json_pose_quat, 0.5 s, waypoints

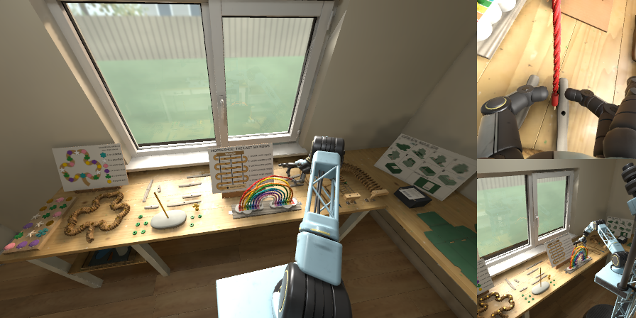R 747 -342 29, -4 61 -79, 96 23 13, 28, tips 0 -27 158, 30 125 157, 0 25 160, -30 125 157. Base. Camera 24 187 906, 75 -14 -65, -19 -98 0
{"arm": {"position": [0.747, -0.342, 0.029], "rotation": [0.212, -0.569, -0.756, -0.242], "gripper": 0.028, "thumb": [0.000, -0.027, 0.158], "index": [0.030, 0.125, 0.157], "middle": [0.000, 0.025, 0.160], "ring": [-0.030, 0.125, 0.157]}, "base": [0.000, 0.000, 0.000]}

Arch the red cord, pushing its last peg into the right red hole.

{"arm": {"position": [0.747, -0.341, 0.029], "rotation": [0.212, -0.570, -0.756, -0.242], "gripper": 0.016, "thumb": [0.000, -0.021, 0.158], "index": [0.030, 0.124, 0.157], "middle": [0.000, 0.018, 0.160]}}
